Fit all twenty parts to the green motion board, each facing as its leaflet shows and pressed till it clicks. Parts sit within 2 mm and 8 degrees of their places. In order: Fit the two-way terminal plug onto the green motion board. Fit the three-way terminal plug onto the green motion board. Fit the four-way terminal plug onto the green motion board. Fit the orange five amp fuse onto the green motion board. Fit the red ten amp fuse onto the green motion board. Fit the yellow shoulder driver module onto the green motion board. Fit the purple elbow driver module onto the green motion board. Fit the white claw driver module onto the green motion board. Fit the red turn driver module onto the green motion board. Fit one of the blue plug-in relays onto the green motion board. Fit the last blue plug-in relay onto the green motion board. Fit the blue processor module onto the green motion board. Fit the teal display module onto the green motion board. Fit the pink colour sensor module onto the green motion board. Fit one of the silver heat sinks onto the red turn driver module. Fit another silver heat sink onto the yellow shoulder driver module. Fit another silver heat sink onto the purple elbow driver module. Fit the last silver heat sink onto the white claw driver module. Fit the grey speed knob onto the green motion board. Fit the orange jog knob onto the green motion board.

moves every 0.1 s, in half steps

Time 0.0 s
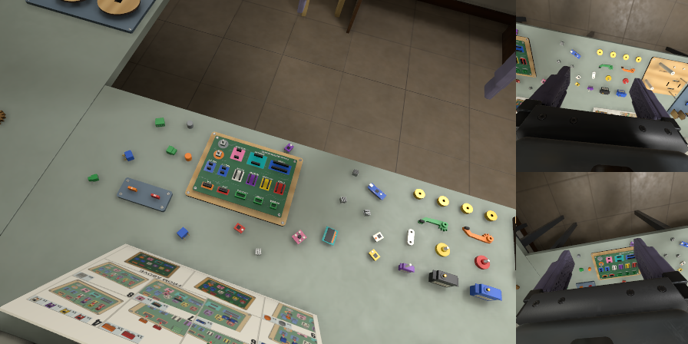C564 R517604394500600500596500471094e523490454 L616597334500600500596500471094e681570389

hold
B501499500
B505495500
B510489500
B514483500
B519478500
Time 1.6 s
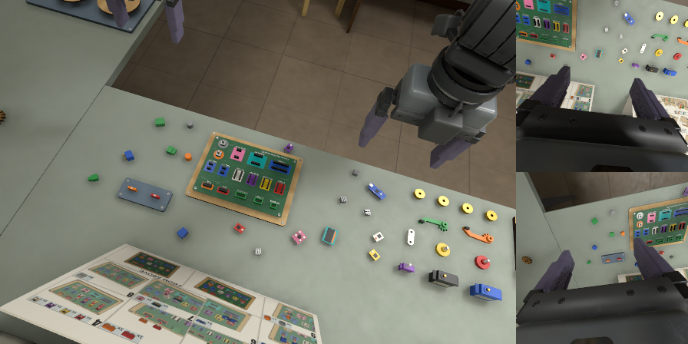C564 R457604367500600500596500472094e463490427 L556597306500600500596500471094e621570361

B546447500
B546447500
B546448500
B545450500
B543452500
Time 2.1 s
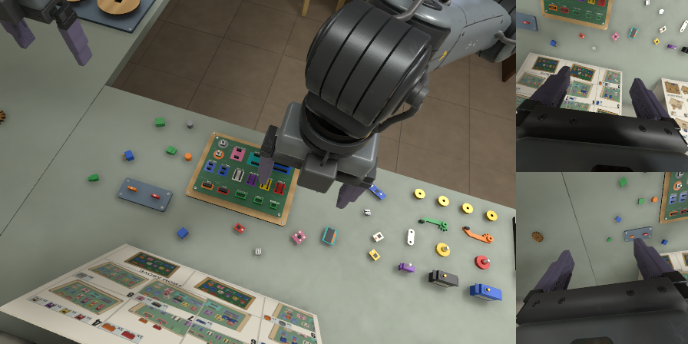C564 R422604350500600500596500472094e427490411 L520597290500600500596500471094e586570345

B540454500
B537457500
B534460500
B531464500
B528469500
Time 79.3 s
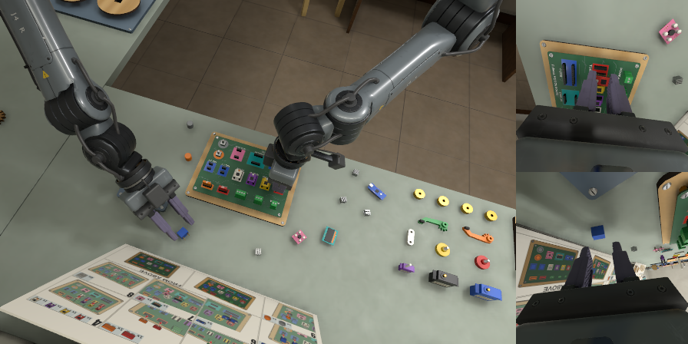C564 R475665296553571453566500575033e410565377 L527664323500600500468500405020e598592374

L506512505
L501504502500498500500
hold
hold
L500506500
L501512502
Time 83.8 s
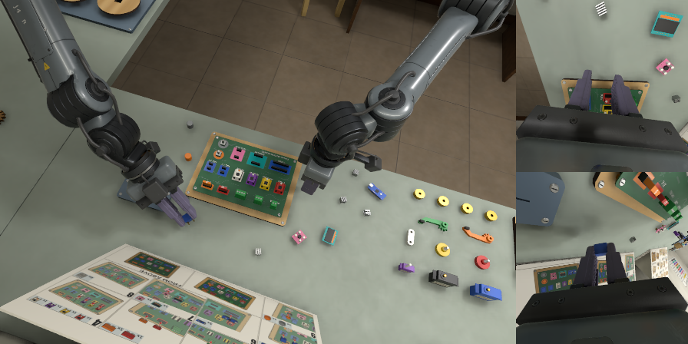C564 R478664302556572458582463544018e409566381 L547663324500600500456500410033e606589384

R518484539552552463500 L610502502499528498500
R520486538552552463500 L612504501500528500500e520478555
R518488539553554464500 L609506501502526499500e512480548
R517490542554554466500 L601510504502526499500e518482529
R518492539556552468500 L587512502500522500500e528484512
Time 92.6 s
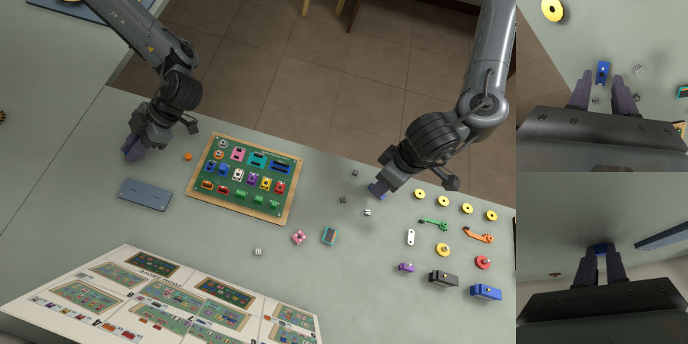C564 R437672342437571467546500411018e421578390 L586668325500600500428500430033e620580396

R503480498499500498500
R507462500498500494500e475478479
R524460500494506475500e455472527
R544464496490510455500e450474595
R549472497488510449500e462478623
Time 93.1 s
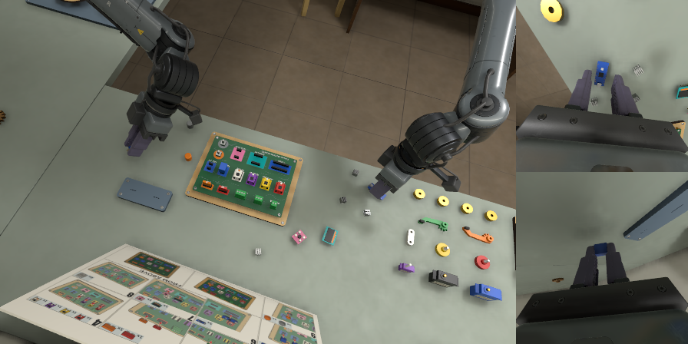C564 R443664341450580467541488410018e413573396 L586668325500600500428500430033e620580396

R546482492490510451500e480480620
R545488490492510454500
R544490493493510453500
R544494496497512451500
R543496499500512451500e521502554
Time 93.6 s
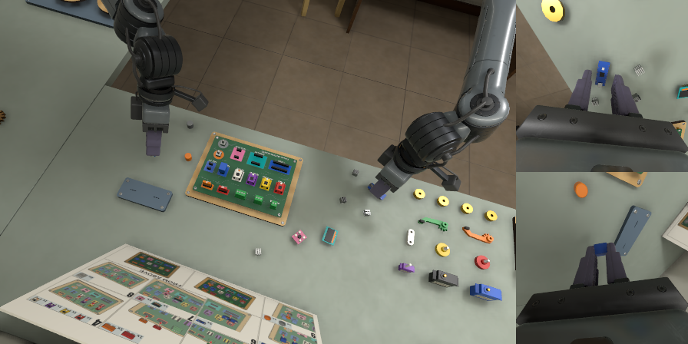C564 R455660339486592464521467408018e413571423 L586668325500600500428500430033e620580396

R549498497503514449500e520506532
R560502494507516438500e525514514
R568504496513518429500e525520497
R571506496519520427500
R570508494523518429500e549542475
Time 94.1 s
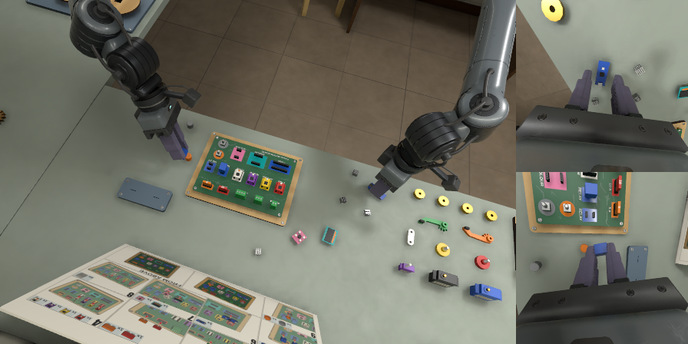C564 R472660337535589470487473405018e420575425 L586668325500600500428500430033e620580396

R563510495525514438500e559546473
R555512498523510449500e546536465
R538514498516508464500e529524465
R522516496511504477500e526518474
R512512499506502488500
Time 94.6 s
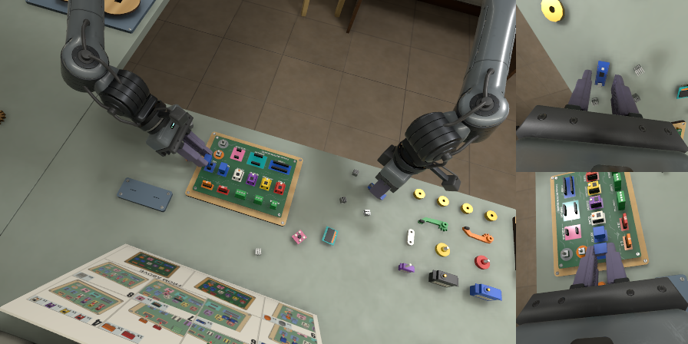C564 R485664336567571479472499404018e431584417 L586668325500600500428500430033e620580396

hold
hold
hold
R498504501
R498510501
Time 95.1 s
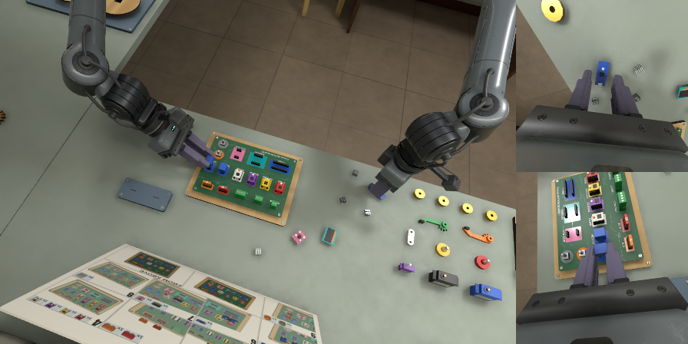C564 R485665336568570480471500404018e432584417 L586668325500600500428500430033e620580396

R498510501
R500508500
R500508500
R498510501501500502500
R498510501
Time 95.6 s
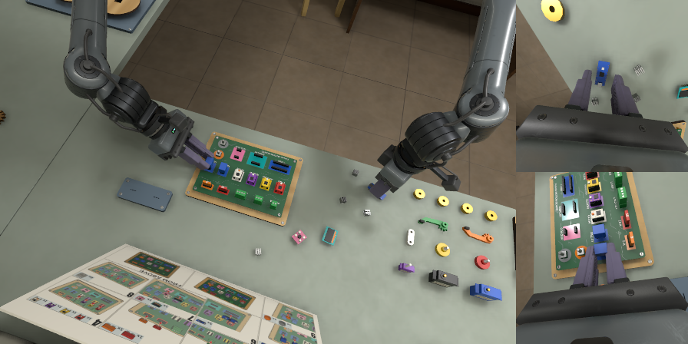C564 R485667336568570480471500404018e432585416 L586668325500600500428500430033e620580396

R498512501
hold
hold
hold
R498512501
R498516501
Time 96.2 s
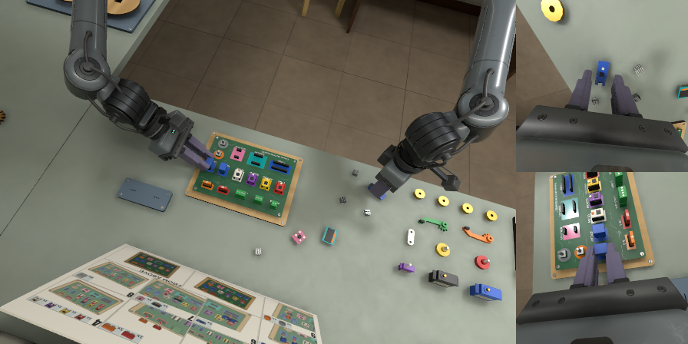C564 R485667336569570480472500404018e432585415 L586668325500600500428500430033e620580396

R498518501
R498516501
R498516501
R498514501
R498506501
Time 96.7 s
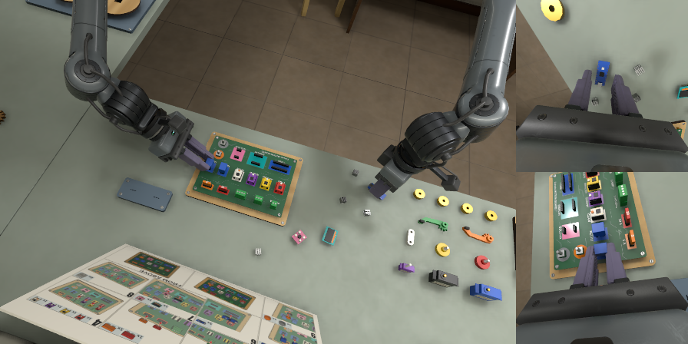C564 R485668336569569480472500404018e433585415 L586668325500600500428500430033e620580396

R500500500
R500498500
hold
hold
L500510500
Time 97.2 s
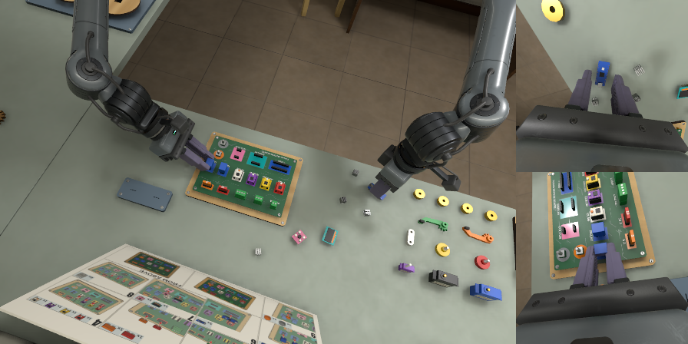C564 R485668336567571480471500404018e433585416 L586668325500600500428500430033e620580396

L498520501
L500522500
L500518500
L502514499
R500498500500500500510 L499508498500498500467
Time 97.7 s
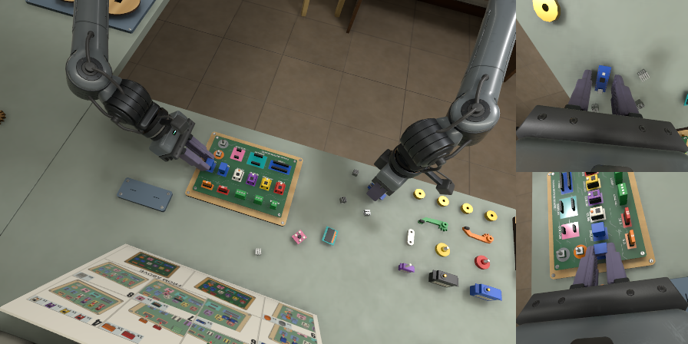C564 R485668336567571480471500404018e433585416 L586673325500600500428500430033e623580394

hold
L498502501500500500500
hold
L501500502
hold
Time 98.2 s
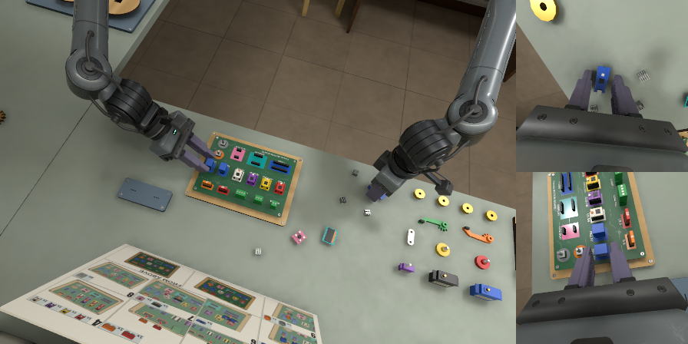C564 R485668336567571480471500404028e433585416 L586673325500600500429500430033e623580393

hold
hold
hold
hold
R497498500498498501500 L498498501500502500500
R490488503492492506500 L491484501500510500500
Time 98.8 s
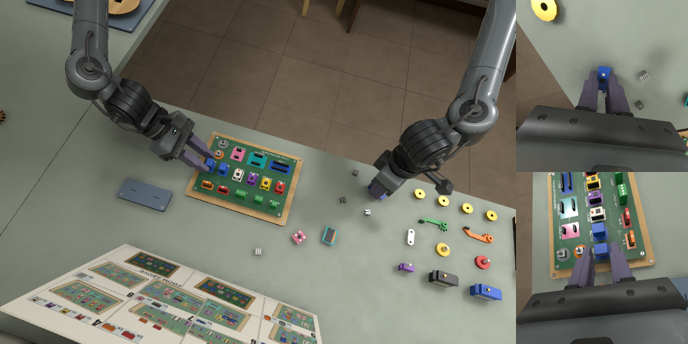C564 R485668336567571480472500404028e433585416 L586673325500600500428500430017e623580393

R477478506485482513503 L482468503500522500500
R462472512477468523500 L466466507500544500500
R449470514472454533500 L449470512500566500500e513502473
R441470517470444537500 L439476511500576500500
R435470519468440538500 L435482512501582502500
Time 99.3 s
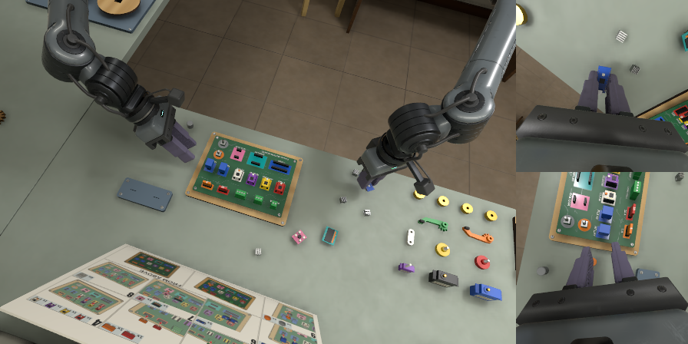C564 R474660340555582484509475404031e421578419 L575665328501600499404500472017e627580388

R435472519470436537500 L435488512503584500500
R435474519474434536500 L436492514502584499500e492514444
R432476519478432535500 L434492515500584500500e486514446
R435476519481430536500 L436494517501584502500e479518444
R435476519484428533500 L436496514501582502500e472518444
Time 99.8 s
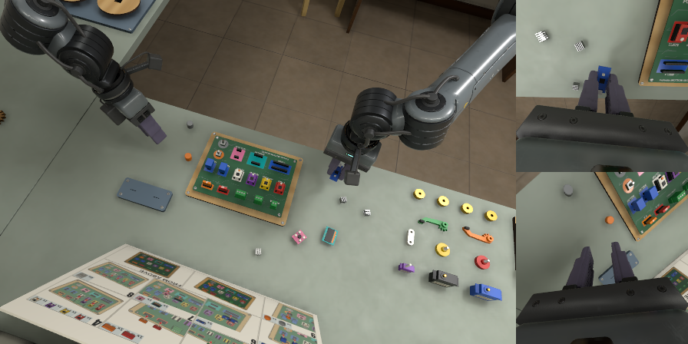C564 R455653345532594490573469439031e407566418 L557662331500600500414500551017e625584372

R435476519489428533500 L436498514500582500500e463518445
R435478519493428532500 L434500515500584500500e456516445
R438480520497430530500 L434500515502584499500e450516444
R446482514500438524500 L436502514502582499500e448512444
R455486513502448520500 L438504513501580502500e452510446
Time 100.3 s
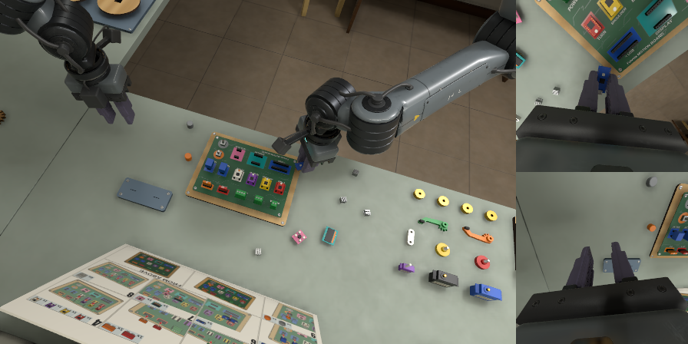C564 R438647350508600498600492502031e398557414 L539662335501600499478501598017e613588356

R468490510502462513500 L447506511501570502500e456506453
R477494509504474509500 L455508510500558500500e463502458
R488496504502486506500 L467512509500542500500
L481514504500526500500
L491510501501512502500
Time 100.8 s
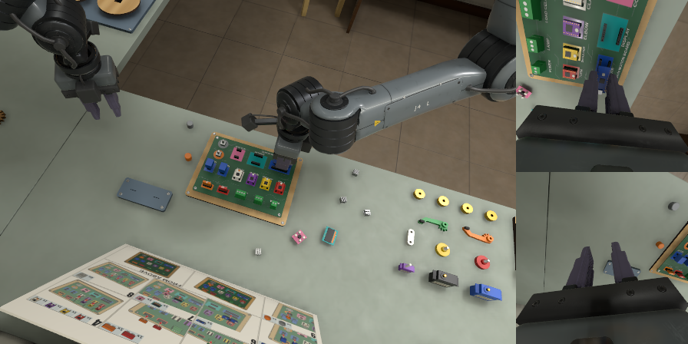C564 R433645352500600500597500524031e397555413 L528665338500600499527500596017e604588345

L496504501501504502500
L500500500
hold
hold
hold
L500506500
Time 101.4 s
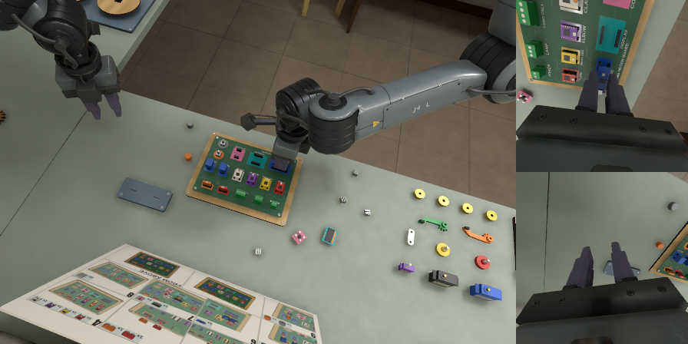C564 R433645352500600500597500523031e397555413 L528665338500600500529500596017e604588344

L501510502500500497500
L503510500
L500508500
L500508500
L501510502
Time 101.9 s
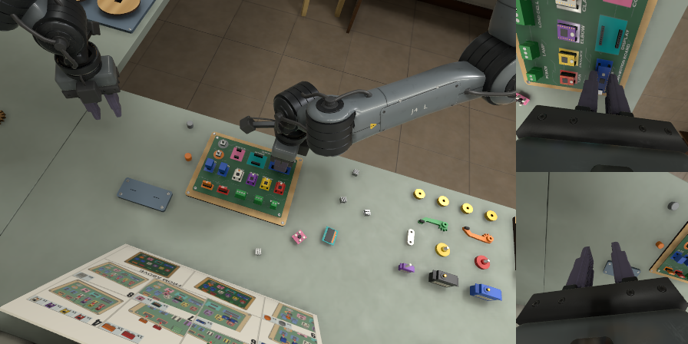C564 R433645352500600500597500523031e397555413 L528668338501600500529500596017e604588343

L501510502
L501512502
L501510502500500500500
hold
hold
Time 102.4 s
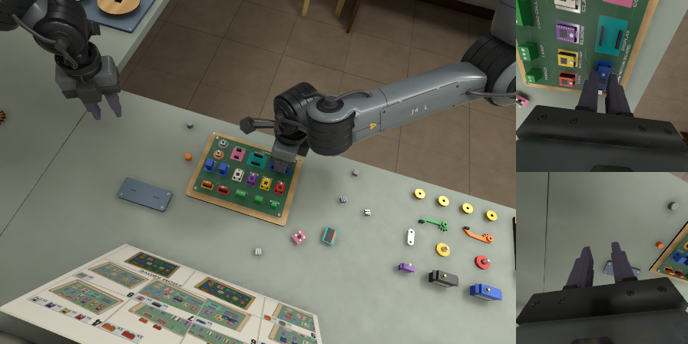C564 R433645352500600500597500523031e397555413 L528668338501600500529500596017e604587343

L503512500
L503516500
L503518500
L503516500
hold
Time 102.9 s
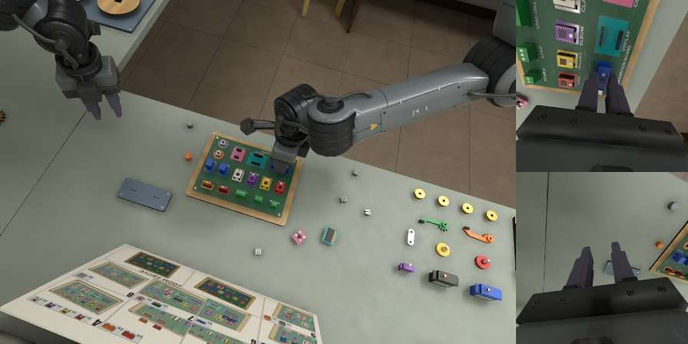C564 R433645352500600500597500523031e397555413 L528669338500600500529500596017e605587342

hold
L501508502
L501500502
hold
L500498500
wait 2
L500498500500500500510
hold
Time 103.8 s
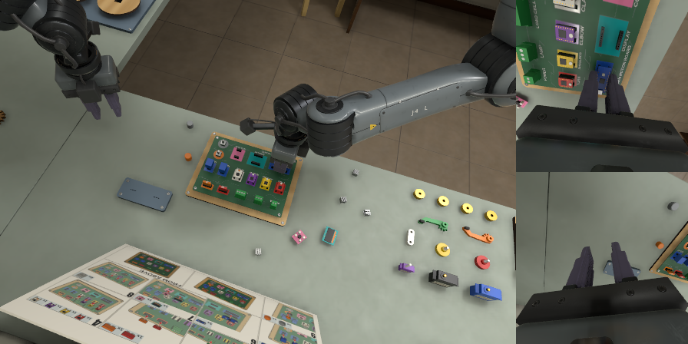C564 R433645352500600500597500523031e397555413 L528669338500600500529500596017e605587342

hold
hold
hold
L501502502
L503500500
